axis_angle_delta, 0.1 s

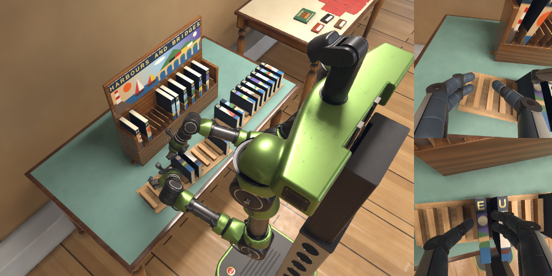R 575 40 148, 23 -11 -97, -13 -99 8, 30, tips 0 -24 145, 12 23 146, -12 23 146. L 542 201 187, 73 0 -69, 0 -100 0, 30, tips 0 25 146, 12 -23 147, -12 -23 147. Base. Camera -96 658 1480, 37 -47 -80, -78 -63 0

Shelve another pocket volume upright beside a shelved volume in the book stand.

right position: -0.1 0.0 -0.2; rotation: 0.10 0.99 -0.01 1.5; gripper: 3.0; thumb: 0.0 0.1 0.0; index: 0.0 0.0 0.0; middle: 0.0 0.0 0.0
left position: -0.2 0.0 0.0; rotation: 0.07 1.00 0.00 1.5; gripper: 3.0; thumb: 0.0 0.0 0.0; index: 0.0 0.0 0.0; middle: 0.0 0.1 0.0
base: 0.0 0.0 0.0
